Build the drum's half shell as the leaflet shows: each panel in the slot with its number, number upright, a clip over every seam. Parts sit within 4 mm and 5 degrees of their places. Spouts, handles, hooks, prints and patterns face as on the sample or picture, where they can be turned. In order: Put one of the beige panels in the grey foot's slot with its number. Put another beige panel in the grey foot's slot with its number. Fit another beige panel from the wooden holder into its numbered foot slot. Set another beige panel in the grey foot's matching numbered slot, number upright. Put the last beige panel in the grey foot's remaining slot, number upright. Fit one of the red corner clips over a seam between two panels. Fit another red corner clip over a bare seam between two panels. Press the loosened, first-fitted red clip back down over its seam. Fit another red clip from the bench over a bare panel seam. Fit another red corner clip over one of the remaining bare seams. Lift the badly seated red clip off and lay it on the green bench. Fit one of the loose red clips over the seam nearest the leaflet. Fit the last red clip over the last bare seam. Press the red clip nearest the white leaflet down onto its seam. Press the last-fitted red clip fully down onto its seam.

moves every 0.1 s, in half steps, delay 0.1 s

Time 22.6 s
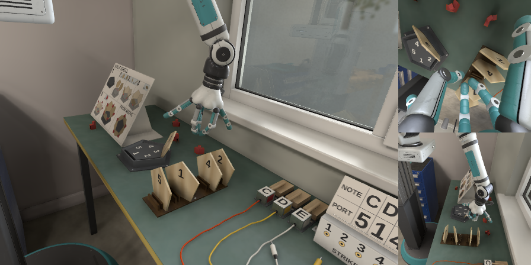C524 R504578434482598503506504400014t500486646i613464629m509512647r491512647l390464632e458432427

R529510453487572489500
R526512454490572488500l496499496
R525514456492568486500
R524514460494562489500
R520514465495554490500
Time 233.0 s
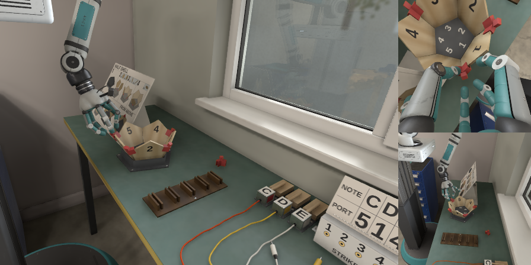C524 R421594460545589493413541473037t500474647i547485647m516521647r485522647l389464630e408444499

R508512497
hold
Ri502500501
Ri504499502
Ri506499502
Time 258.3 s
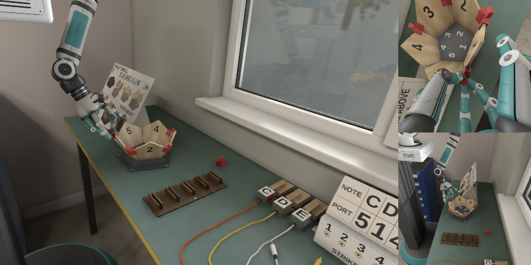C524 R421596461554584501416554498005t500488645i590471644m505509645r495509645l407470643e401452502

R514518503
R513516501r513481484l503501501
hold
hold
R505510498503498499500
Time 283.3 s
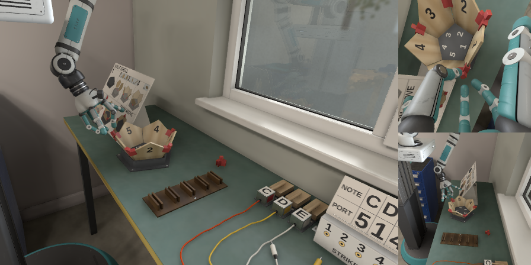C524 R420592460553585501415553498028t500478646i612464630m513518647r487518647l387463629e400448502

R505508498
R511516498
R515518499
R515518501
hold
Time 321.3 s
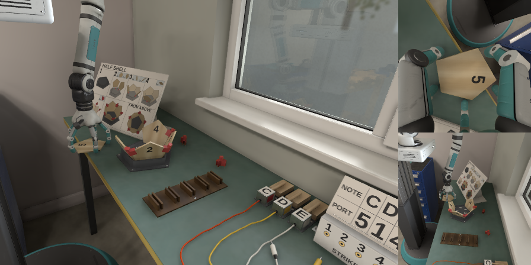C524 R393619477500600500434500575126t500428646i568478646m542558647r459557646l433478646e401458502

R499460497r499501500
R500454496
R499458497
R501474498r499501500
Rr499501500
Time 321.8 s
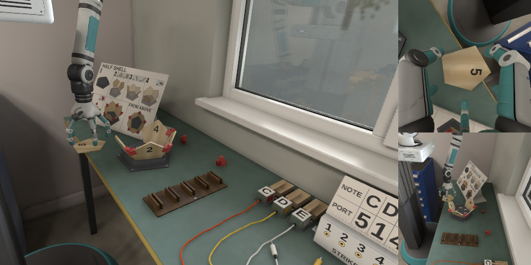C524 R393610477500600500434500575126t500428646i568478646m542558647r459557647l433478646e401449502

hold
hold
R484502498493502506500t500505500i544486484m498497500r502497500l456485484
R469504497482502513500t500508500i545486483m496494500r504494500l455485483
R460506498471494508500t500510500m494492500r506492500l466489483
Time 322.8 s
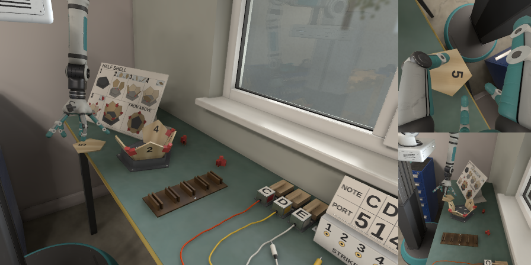C524 R382611476499596473427518566093t500441646i612464630m531543647r469543647l388464630e385449505

R486502497492490493500t500509500m493490500r507490500
R484502496490490494500t500510500m493490500r507491500
R484502496490490494500t500511500m493491500r507491500
R480502497491484490500t500511500m493491500r507491500
R469504497487468478500t500511500m493491500r507490500
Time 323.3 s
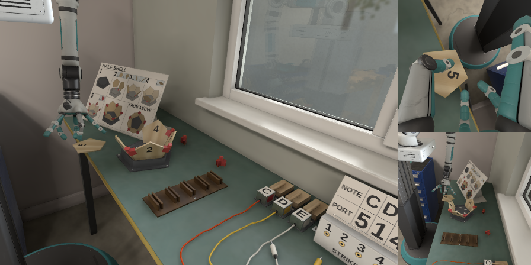C524 R378611476509593465422529556060t500456646i612464630m521529647r479529647l388464630e374451506

R461506496487456467500t500511500m493490500r507490500
R457506494492450460500t500511500m497495500r503495500
R462506492498446461500t500511500m497496499r502496499
R469506492505446464500m500499499r501499499
R475508493509450465500t500505497i499500501m495493497r505493497l500500499
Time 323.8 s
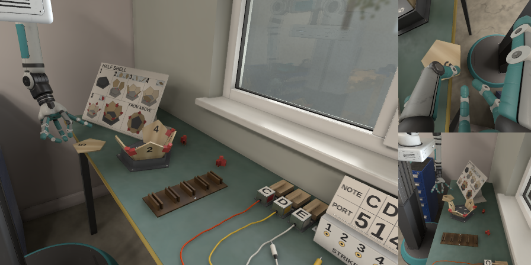C524 R369613475553580473421558517033t500473646i612464630m514519647r486519647l388464630e337460499

R488516493511456472500t500501500i501500500m500499500r501500500l499500499
R502524494512462479500t500502501m500500501r500500501
R518530498509472486500t500507498i498500501m497496498r503496498l499499499
R526534499507482494500t500499501i500499500m501501501r499501501l497499497
R522522500t500499500i501499498m500500501r499500500
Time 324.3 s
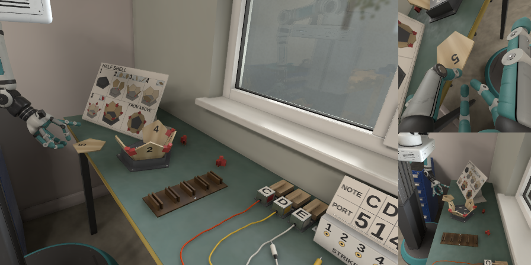C524 R369619475574567502433574497022t500480645i610464632m511515645r489515645l390464632e315474483

R509508499500498500500t500498502i504499496m502503502r498503502
Rr499502501
Rm501501500l497499497
R503498499
R513500501501500498500
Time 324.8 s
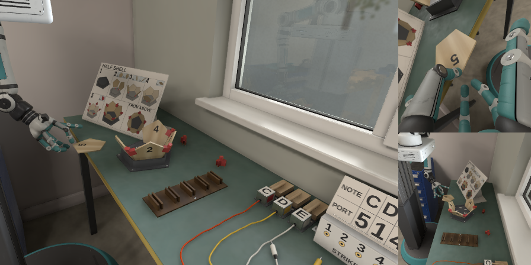C524 R371621475574567504433574496028t500478647i610464632m513518647r487518647l389464631e316478482

R523502500501500496500
R526502499
R523500500
R523498500
R522498500
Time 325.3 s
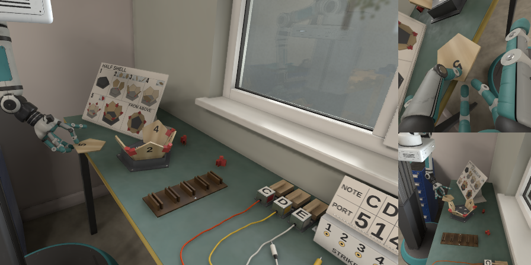C524 R376621476575566505434575496028t500478647i610464632m513518647r487518647l388464630e319479484

R513498499
hold
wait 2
R502500501
Rt500504500i503499497m498497500r502497500l499500499
Rt500506500m497496500r503495500
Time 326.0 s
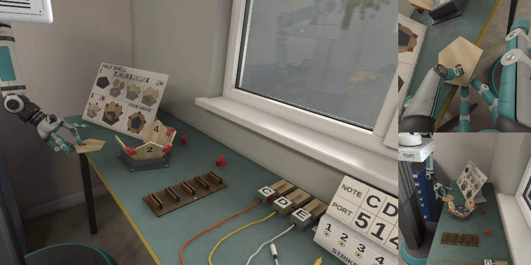C524 R379621476575566505434575496028t500478647i610464632m513518647r487518647l388464630e321479486

Rt500506500m497496500
Rt500506500m497496500r503495500
Rt500506500m497496500r504495500l498499498
Rt500501500m497495500r504495500
Rt500499499m498497499
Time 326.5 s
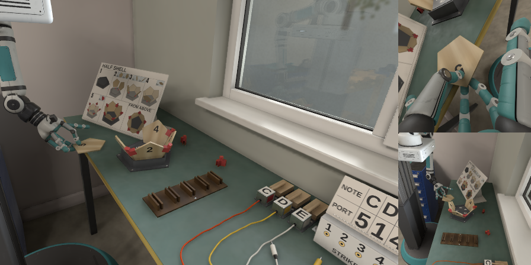C524 R379621476575566505434575496014t500485648i611464631m509513647r491512647l389464631e321479486

Rt500512493i501500499m495493495r505492494l500500499
Rt500524485i498501501m490486489r510485488l503501503
Rt500530478i495501504m486481483r514480482l506502505
Rt500527480i495502504r513479482l506502505
Rt500525482i496501503m487480483l506502505
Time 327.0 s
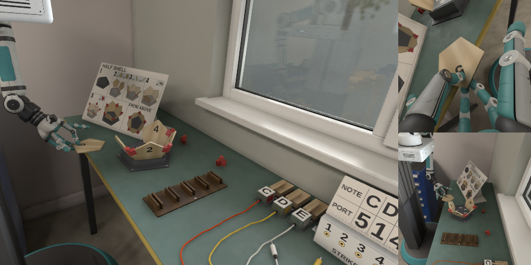C524 R379621476576565505435576496006t500490645i606466635m507510646r494510646l392465634e321479486

Rt500522484i498501502m487479482r513477481l506502505
Ri499500500
hold
R501496498t500521485i499500501
R501484498i495502503r513477480
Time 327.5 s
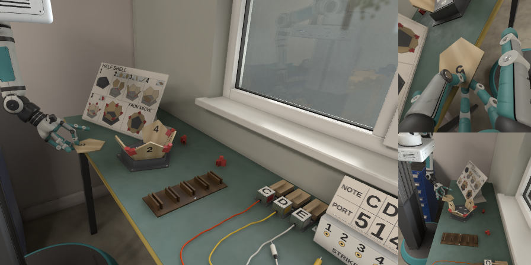C524 R379621476576564505436576496005t500492644i599468640m506511646r494510647l400467640e321480486

R500476500
R503472499i497501502r513478481
R503470499499500502500i497501501
R501470498
R500470500
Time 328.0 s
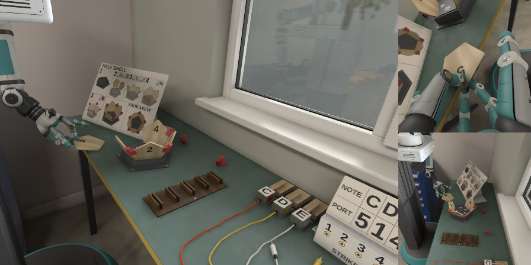C524 R379614476576565505435576496003t500492644i595469643m506509645r494508645l400468640e320473487

R503472499i497501502m487482485r513480483
R503472497
R501470498
R501470498t500523483i499500500m488485486r513482484
R503470499
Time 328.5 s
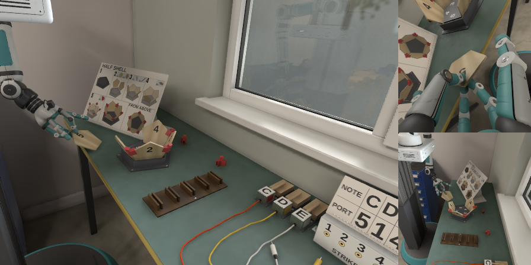C524 R379607476575566505435576496001t500490645i591471645m506506644r494506644l400468640e320465488

R503476499t500524482m488486487r513484485
Ri499500500m488487488
hold
hold
hold
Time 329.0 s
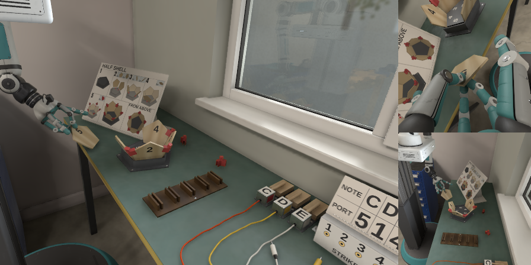C524 R379602476575566505435576496001t500490645i589471645m506506643r494505644l400468640e320461488

hold
hold
R502500501
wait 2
R503498499
R503496499
R507472498499504502500
R515448499499508504500t500525481m488488489r512485486
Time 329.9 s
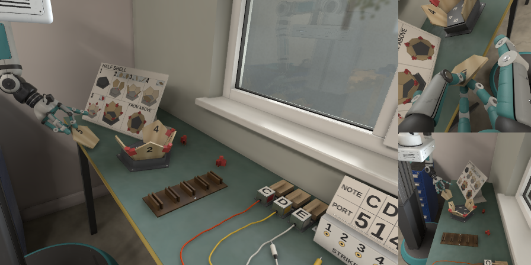C524 R379602476575565505435576496001t500490645i589471645m506506643r494505644l400468640e320461488

R538446506497520507500
R567456510497532514500
R583464512497538518500
R586466511499540519500
R586466511503538520500
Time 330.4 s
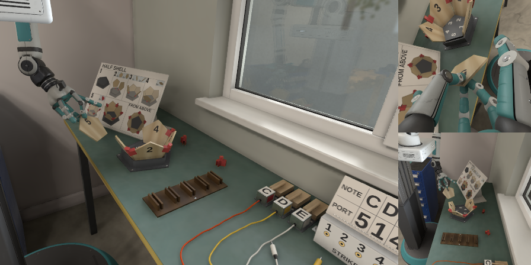C524 R391590478567573487428568510001t500490645i589471645m506506643r494505644l400468640e344443500

R590464511507536520500
R593464508510534519500
R597474505513530516500
R598488501514524514500
R579508496511516511500
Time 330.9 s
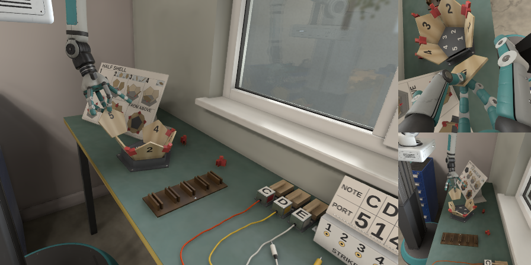C524 R416582480545585473424552539001t500490645i589471645m506506643r494505644l400468640e388426499

R551528490507508505500
R523526490
hold
R499500497501500498500
hold
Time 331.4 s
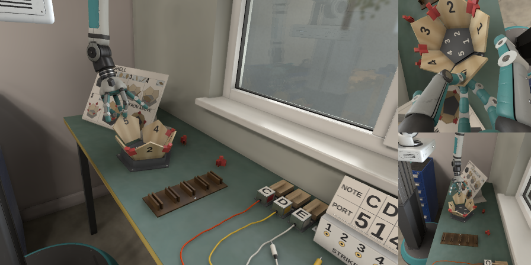C524 R428586479538589475425546548001t500490645i589471645m506506643r494505644l400468640e405428495

Rt500526480m489488490
R505506493
R508516490
R508520490
R507520494
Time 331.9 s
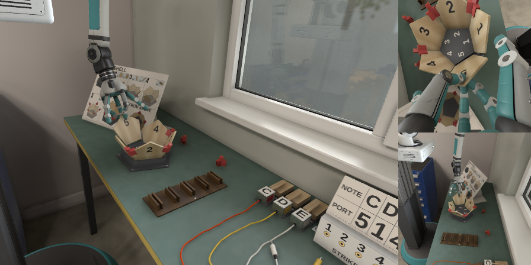C524 R429588478538589475425546548001t500491645i589471645m506506644r494506644l400468640e406431496

R505518493
R507518492
R509518493
R510518491
R505510493
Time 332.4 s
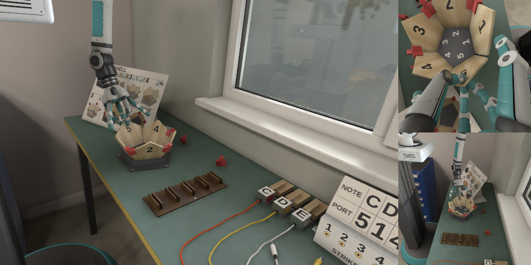C524 R431594477539589475425546548001t500491645i589471645m506506644r494506644l400468640e409436496

R501502496
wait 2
Rt500517489m493493494r508491493
Rt500503498m499499499r501498499
Rt500499500m500501500r500501500
hold
Rt500500499r500500499
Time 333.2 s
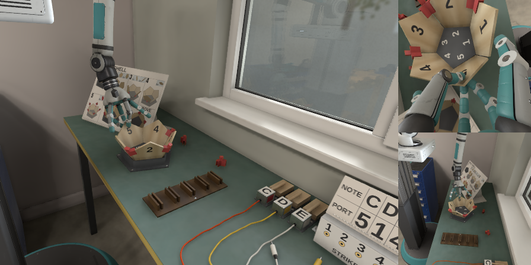C524 R432595477539589475425546548005t500488646i589471645m507508644r493507645l400468640e410438496

hold
Rt500501499
hold
Rt500502499
hold
R498498495
Rt500502499
R499498497
hold
Rm500500499r501500500
R492474503t500497499i502500499m502503500r498503500l499500499
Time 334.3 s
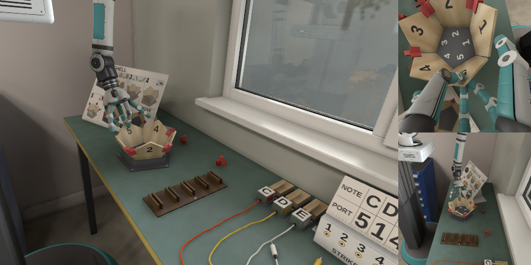C524 R432595477539589475425546548006t500488645i589471645m507508644r493508644l400468640e410438496

R482446513502502501500t500491500i512496494m505507501r495508501l493498495
R503438520508516497500t500490501i513496492m505507502r495508502l490497492
R540448524514532492500t500493502i513496492m504506502
R575458529519548490500i512496491r498504501l493498494
R592462533523560490500i510497492m501503501l496498496
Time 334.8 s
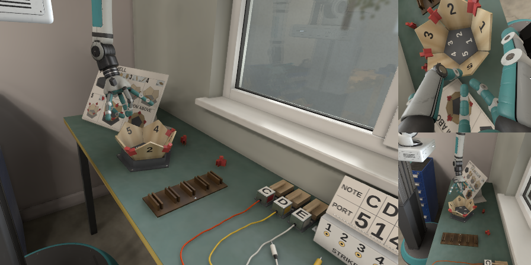C524 R434584481538589475433545559023t500479646i601467638m512515645r488515646l392465634e409426493

R600468534526566488500i507498494l497499497
R604478531526570488500
R603492522525572490500
R601504517524570492500
R590516511523562496500
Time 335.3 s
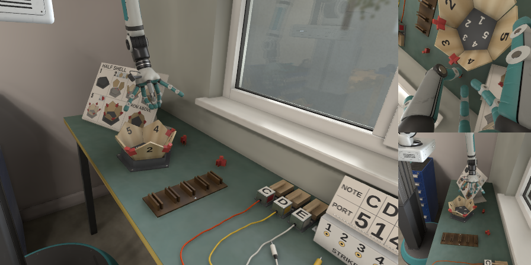C524 R461577490531592474488530594028t500478647i612464630m513518646r487518646l388464629e424422482

R578524504520554497500i501500499
R568530500519550496500
R563532498518548498500
R562540500522554500500
R563548503525562501500
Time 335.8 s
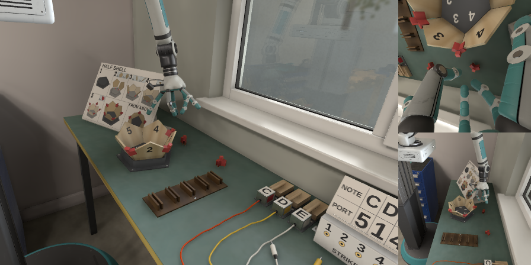C524 R483585492520596478540512591028t500478647i613464629m513518646r487518646l387464629e437433475

R551550507526566504500
R532550510525564507500
R510544512522556509500
R493536512520546510500
R485532511514534508500
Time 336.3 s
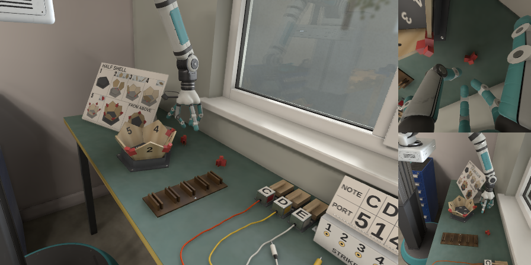C524 R493599496506600492584499554028t500478647i613464629m513518646r487518646l387464629e446449469

R484532509510522506500
R490520505506512502500
R496506499502504501500
hold
hold
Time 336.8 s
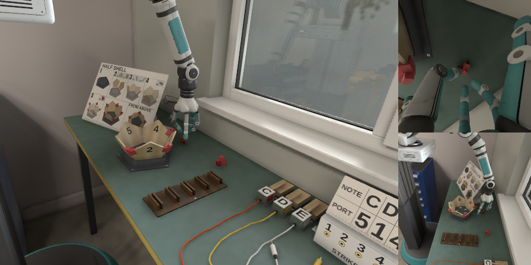C524 R491605498500600500593500536028t500478647i613464629m513518646r487518646l387464629e447455468

R499516497
R499532497500498500500
R499536497
R500528500
R499516497
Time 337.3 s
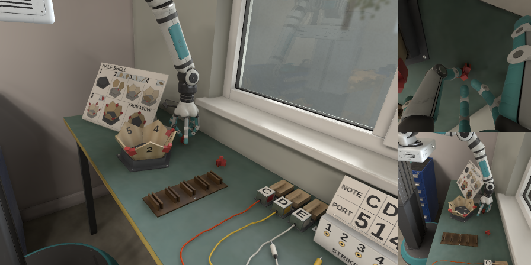C524 R491611498500600499593500537028t500478647i613464629m513518646r487518646l387464629e447461468

hold
R499498497
hold
Rt500502500m500499500r501499500
Rt500505500m498496500r502497500
Rt500505500
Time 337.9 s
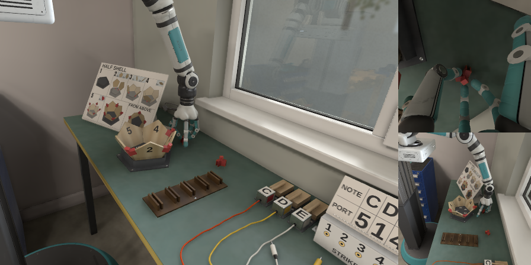C524 R491613498500600499593500537027t500478647i613464629m513518646r487517646l387464629e447463468

Rt500505500m497496500r503497500
Rt500505500m497496500r503497500
Rt500505500m497496500r503497500
Rt500505500m497496500r502496500
Rt500505500m497496500r502496500
